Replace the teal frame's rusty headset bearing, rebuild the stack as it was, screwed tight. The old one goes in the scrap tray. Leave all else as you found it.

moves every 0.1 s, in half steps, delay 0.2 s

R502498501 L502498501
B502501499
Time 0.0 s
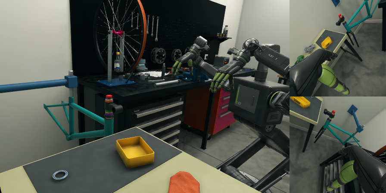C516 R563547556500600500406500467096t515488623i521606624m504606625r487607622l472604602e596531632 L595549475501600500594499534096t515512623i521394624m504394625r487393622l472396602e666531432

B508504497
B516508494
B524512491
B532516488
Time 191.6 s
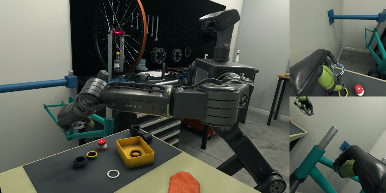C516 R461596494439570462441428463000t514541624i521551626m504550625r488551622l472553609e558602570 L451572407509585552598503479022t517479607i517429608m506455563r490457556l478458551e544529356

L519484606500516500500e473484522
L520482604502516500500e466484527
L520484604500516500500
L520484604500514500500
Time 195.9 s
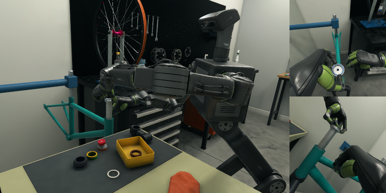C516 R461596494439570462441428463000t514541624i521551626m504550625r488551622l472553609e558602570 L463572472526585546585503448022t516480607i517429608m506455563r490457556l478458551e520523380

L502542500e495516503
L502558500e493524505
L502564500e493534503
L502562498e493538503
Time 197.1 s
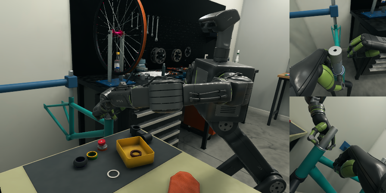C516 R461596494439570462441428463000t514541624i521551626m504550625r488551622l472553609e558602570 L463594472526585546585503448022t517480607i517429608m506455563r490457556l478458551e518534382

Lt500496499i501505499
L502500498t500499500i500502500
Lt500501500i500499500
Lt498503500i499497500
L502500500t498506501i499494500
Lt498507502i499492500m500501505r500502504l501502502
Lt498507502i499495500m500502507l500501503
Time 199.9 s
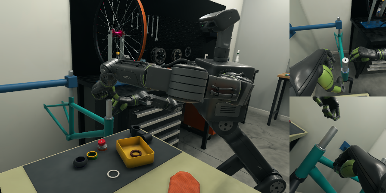C516 R461596494439570462441428463000t514541624i521551626m504550625r488551622l472553609e558602570 L468565451526585546585503447031t516485607i516421608m506456574r490460566l479461559e534524364

L525516396
L525514396
L525516396e557518466
L525516396e550512473
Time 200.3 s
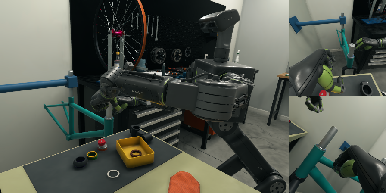C516 R461596494439570462441428463000t514541624i521551626m504550625r488551622l472553609e558603570 L473569428526585546585503447031t516485607i516421608m506456574r490460566l479461559e547530354

L525516398e550510477
L527516399
L525516398
L524520400
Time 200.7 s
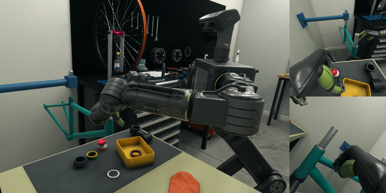C516 R461596494439570462441428463000t514541624i521551626m504550625r488551622l472553609e558602570 L477572408526585546585503447031t516485607i516421608m506456574r490460566l479461559e556532349

L523530406
L519550424
L514568445
L508578471
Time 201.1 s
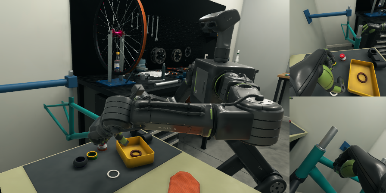C516 R461596494439570462441428463000t514541624i521551626m504550625r488551622l472553609e558602570 L483578386526585546585503447031t516485607i516421608m506456574r490460566l479461559e564535346

L503574490e490512503
L500554500
L500532502
L502514502
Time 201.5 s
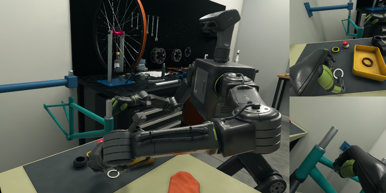C516 R461595494439570462441428463000t514541624i521551626m504550625r488551622l472553609e558602570 L485595378527585546585502447031t516485607i516421608m506456574r490460566l479461559e563539347

hold
hold
hold
hold
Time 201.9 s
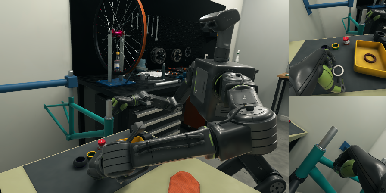C516 R461596494439570462441428463000t514541624i521551626m504550625r488551622l472553609e558602570 L484598378526585546585502447031t516485607i516421608m506456574r490460566l479461559e562540347

L499496504
hold
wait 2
L502506502
L501512504
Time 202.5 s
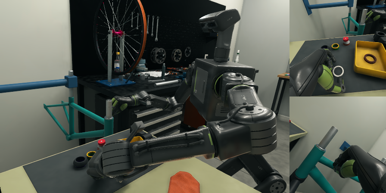C516 R461596494439570462441428463000t514541624i521551626m504550625r488551622l472553609e558602570 L484598378526585546585502447031t516485607i516421608m506456574r490460566l479461559e562540347

L501516504
L502512502
L502506500
hold
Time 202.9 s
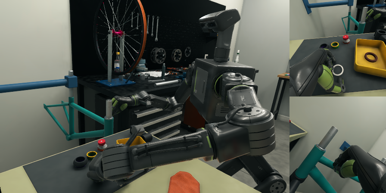C516 R461596494439570462441428463000t514541624i521551626m504550625r488551622l472553609e558602570 L484601379526585546585503447031t516485607i516421608m506456574r490460566l479461559e562541347

L502502502
Lt499500501
Lt500495500i501506500
Lt500488499i501512500
Li501512500
Lt500489500i501505500
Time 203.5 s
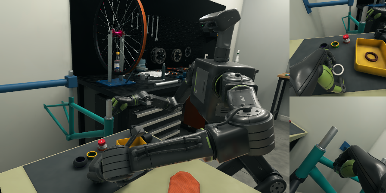C516 R461596494439570462441428463000t514541624i521551626m504550625r488551622l472553609e558602570 L484601378526585546585502447028t517484607i516424608m506456574r490460566l479461559e561541347

Lt499497500i500501499
Lt499500499i501504498m500500499r500500498l500500499
Lt499498497i501508496m500500497r500500497l500500497
Lt499496498i502509497l501500497
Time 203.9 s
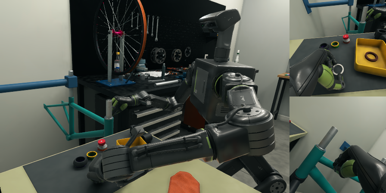C516 R461595494439570462441428463000t514541624i521551626m504550625r488551622l472553609e558602570 L484601379526585546585502447019t518477608i517430608m506456574r490460566l479461559e561541347

Lt499494498i501510497m500500497r500500497
Lt499493498m500500497r500500497l501499498
Li501510497m500500497l500500498
Lm500500497r500500497l500500498
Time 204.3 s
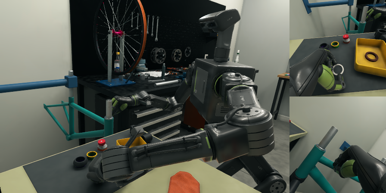C516 R461596494439570462441428463000t514541624i521551626m504550625r488551622l472553609e558602570 L484602379526585546585502447019t518478607i517431608m506456570r490460563l479460556e561541347

Lm500500497l500500498
Lm500500497r500500497l500499498
hold
L504494501m500500497r499499498l500499498
L504484501
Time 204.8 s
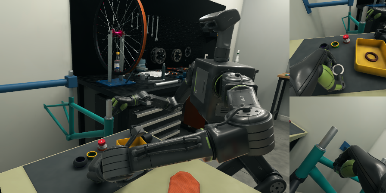C516 R461596494439570462441428463000t514541624i521551626m504550625r488551622l472553609e558602570 L484601379526585546585503447019t518478607i517431608m506456565r491460558l479459553e561541347

L502466502t499494497i501509496m500499498r500499499
L501448504t499497498i501506498r500499499l500499499
L501424506i501505498m500499500r500498499
L502410512m500500501r500499500l500500501
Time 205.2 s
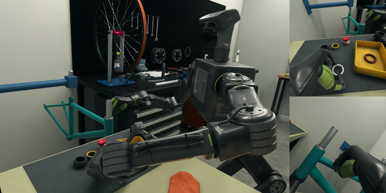C516 R461596494439570462441428463000t514541624i521551626m504550625r488551622l472553609e558602570 L484597379526585546585502447019t517478607i517431609m506456563r490459557l479459551e562540347

L495410536m500500502
L489422561i501506497r500500501e493478503
L484444585i501506498e481480507
L480466600e472482510
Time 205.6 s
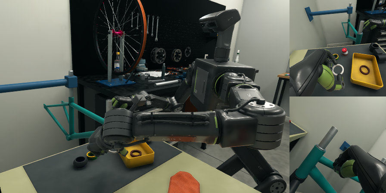C516 R461595494439570462441428463000t514541624i521551626m504550625r488551622l472553609e558602570 L483578386526585546585502447019t517478607i517431609m506455564r490458557l478459552e564535346

L479478606t500498498
L477480608
L477484608
L478484610
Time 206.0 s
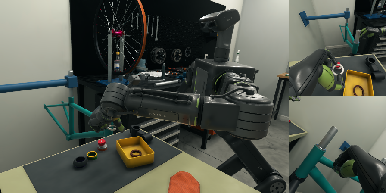C516 R461596494439570462441428463000t514541624i521551626m504550625r488551622l472553609e558602570 L477572407527585546585502447020t517478607i517431609m506455565r490458557l478459552e556532349

L478482610e445482531
L479482608e442476536
L479484608e441474542
L479484608
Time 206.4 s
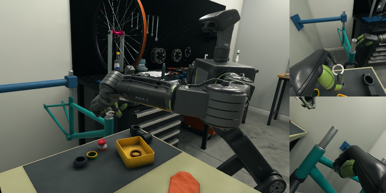C516 R461596494439570462441428463000t514541624i521551626m504550625r488551622l472553609e558602570 L472569431527585546585502447020t518478607i517431609m506455565r490458557l478459552e544528356

L479484608
L479482606
L479484604e445474563
L480488596e451476564
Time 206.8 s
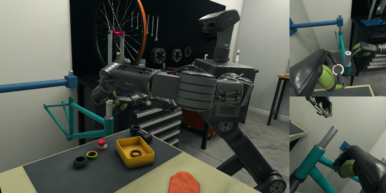C516 R461596494439570462441428463000t514541624i521551626m504550625r488551622l472553609e558603570 L467566454527585546585502447020t518478607i517431609m506455565r490458557l478459552e531524368

R502498500 L485500577e460488555
L490514553t500497499i501507497e472498540
L494520527m500500499r500500499
L501522510t499498499i500506498
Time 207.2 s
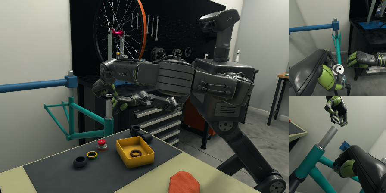C516 R461596494439570462441428463000t514541624i521551626m504550625r488551622l472553609e558602570 L463566471527585546585502447020t518478607i517431609m506455565r490458557l478459552e522520379

L502514500i501506498m500501500r499500500
Lm500500501
Lr500500501
L502498500
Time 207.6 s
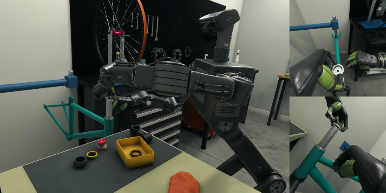C516 R461596494439570462441428463000t514541624i521551626m504550625r488551622l472553609e558602570 L463570472526585546585503447019t518478607i517431609m506456565r490458557l478459552e521522380

hold
hold
L502500498
hold
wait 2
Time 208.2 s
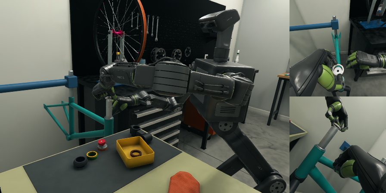C516 R461596494439570462441428463000t514541624i521551626m504550625r488551622l472553609e558602570 L463570472526585546585503447019t518478607i517431609m506455565r490458558l478459552e521522380

L502502498
L502504498
L502504500
L500502500
L500504500
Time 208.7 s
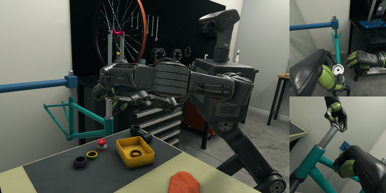C516 R461596494439570462441428463000t514541624i521551626m504550625r488551622l472553609e558602570 L463571472526585546585503447019t518478607i517431609m506455565r490458558l478459552e521522380

L502504500
L502504500
L502504500
hold
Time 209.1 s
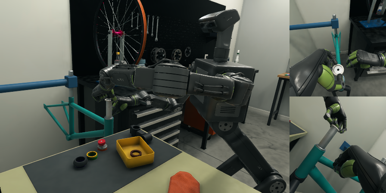C516 R461596494439570462441428463000t514541624i521551626m504550625r488551622l472553609e558602570 L462572472526585546585503447019t518478607i517431609m506455565r490458558l478459552e521523380

L502500498
hold
hold
L502508498
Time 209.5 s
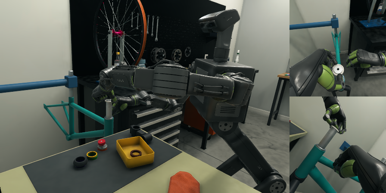C516 R461596494439570462441428463000t514541624i521551626m504550625r488551622l472553609e558602570 L462573472526585546585503447019t518478607i517431609m506455565r490458558l478459552e520524380

L502520500
L502538500
L502552500
L502558500
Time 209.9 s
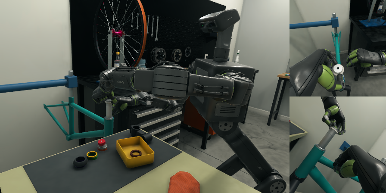C516 R461596494439570462441428463000t514541624i521551626m504550625r488551622l472553609e558602570 L462576472526585546585503447019t518478607i517431609m506455565r490458558l478459552e520526380

L500556498e495526503
L500546498
L500534498500498500500
L500522498
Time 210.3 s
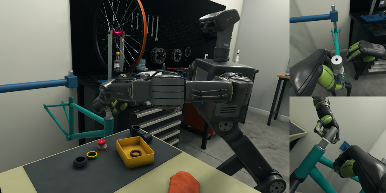C516 R461596494439570462441428463000t514541624i521551626m504550625r488551622l472553609e558602570 L463589472526585546585502447019t518478607i517431609m506455565r490458558l478459552e519532381

L500514500
L502506500t500497498
hold
hold
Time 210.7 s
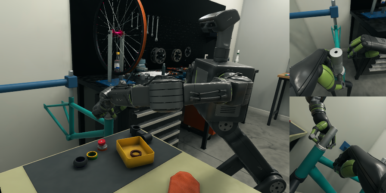C516 R461596494439570462441428463000t514541624i521551626m504550625r488551622l472553609e558602570 L462593472526585546585502448020t518478607i517431608m506455565r490458558l478459552e519534381

L502500500t499498499i500503499
Lt499500500i500501500
Lt500502500i500498500
Lt499505500i499495500
Lt497507501i499490500m500501502r500500502l500500502
Lt496507500i499493499m500501505l500501504
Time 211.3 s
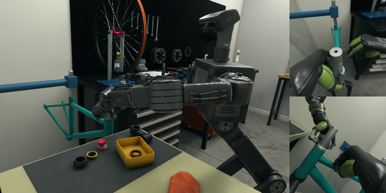C516 R461596494439570462441428463000t514541624i521551626m504550625r488551622l472553609e558602570 L462593472526585546585503448021t518479607i517431608m506455565r490458558l478459552e519534381

Lt498503499m500501507r500503504
Lt501499499m500500506r500502504l501502503
Lt501498499m500500504r500502504l501501503
Li500501500l501501503
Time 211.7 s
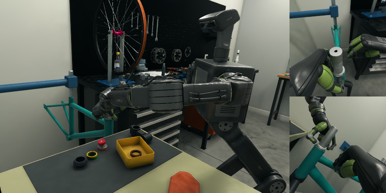C516 R461596494439570462441428463000t514541624i521551626m504550625r488551622l472553609e558602570 L463594472526585546585502448030t515485607i516423607m506457571r490459561l478460556e519534381

L502492498m500500501r500500502
L502480498r500500502
L502460500
L502438500r500499501
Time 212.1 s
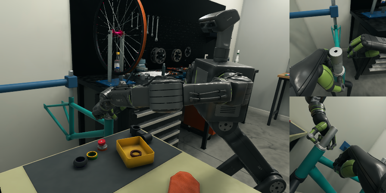C516 R461596494439570462441428463000t514541624i521551626m504550625r488551622l472553609e558602570 L463593472526585546585502448028t516483607i516423607m506457574r490460565l479461559e519533381

L504416501e507456497
L504400501e508450497
L504404499498500500500e508450501
L503420492496500501500e510456499
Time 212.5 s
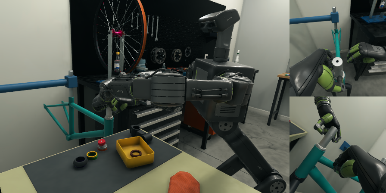C516 R461596494439570462441428463000t514541624i521551626m504550625r488551622l472553609e558602570 L462578472526585546585503448028t516483607i516423607m506457574r490460566l479461559e520525380

L501440480489500505500
L497458461481500507500
L498474455479500507500
L499482464483500506500
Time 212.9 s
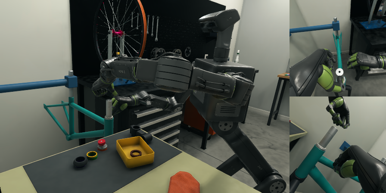C516 R461596494439570462441428463000t514541624i521551626m504550625r488551622l472553609e558602570 L462564470524587543585502448028t516483607i516423607m506457574r490460566l479461559e522517380

L501490480490500503500
L501496492
hold
hold
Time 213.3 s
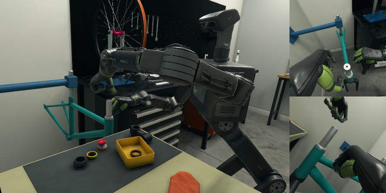C516 R461596494439570462441428463000t514541624i521551626m504550625r488551622l472553609e558602570 L462560462521592532585498448028t516483607i516423607m506457574r490460566l479461559e525512379

hold
Lt501502504i500496506m500500505
Lt503509512i501487514m499496522
Lt501518516i502477516m498473543
Lt498525512i504477510m499448545
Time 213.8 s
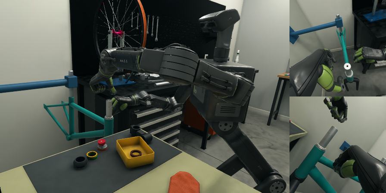C516 R461596494439570462441428463000t514541624i521551626m504550625r488551622l472553609e558602570 L462560462521592532585498448034t517486611i516418615m506457581r490460566l479461559e525513379

Lt499519505i506488503m501444527
Lt498511500i506495500m502462508
Lm501482500
hold
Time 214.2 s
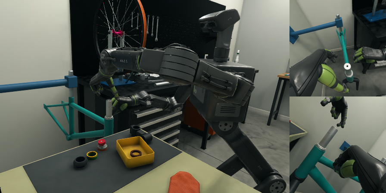C516 R461596494439570462441428463000t514541624i521551626m504550625r488551622l472553609e558602570 L462560462521592532585498448096t517511624i522396625m506400626r490460566l479461559e525513379

Lt499498501i500502501m500501500
L503498494498500502500t500489501i500512501m500512500
L502500484t500489501
L499504464495500503500t500487501i500511500m500511500
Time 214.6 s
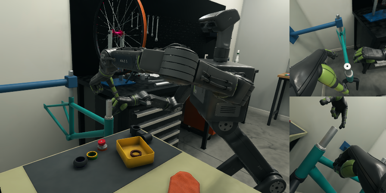C516 R461596494439570462441428463000t514541624i521551626m504550625r488551622l472553609e558602570 L462561462521593531585498448096t515509624i524399626m506398626r490460566l479461559e525512378

L498510443493500505500i500510500m500511500e518504474
L495512423491500507500i500511500m500511500e527504465
L495514408489502508500t500498498i500509500m500510500e532512458
L494516400488500510500t500493499i500504500m500505500e535516456
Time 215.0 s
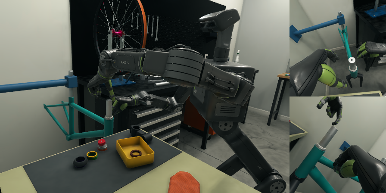C516 R461596494439570462441428463000t514541624i521551626m504550625r488551622l472553609e558602570 L461563450518595527585499448067t515496625i524414626m506413626r490460566l479461559e529513373

L494518400488500510500t500501500m500501500e534516460
L494518400487500508500t500496500i500504500m500504499r500500499e533516464
L494516400487500508500t500496500i500501500m500501500r499500500e531516468
L494516400487500508500t500497500e533518468
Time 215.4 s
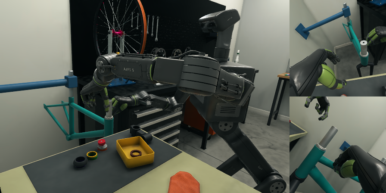C516 R461596494439570462441428463000t514541624i521551626m504550625r488551622l472553609e558602570 L459567428511598518585500447060t515494625i524419626m506418625r490460566l479461559e536517364

L494518400486500510500t500496500r500500501e530518472
L492518400486500510500t500496500i500502500m500502500r501500500e528518476
L494520402489500508500t500500499i500500499m501500500e527518478
L495532410489500508500t500499500
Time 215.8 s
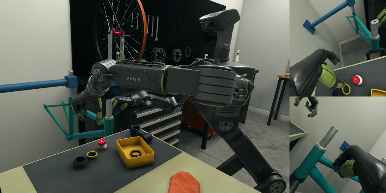C516 R461596494439570462441428463000t514541624i521551626m504550625r488551622l472553609e558602570 L457571406504600508585501447053t515488625i524420626m506420626r490460566l479461559e543521358

L495550424491500507500i500499500m500499500r499500500
L495562447493500505500
L498568471495500503500
L499558490
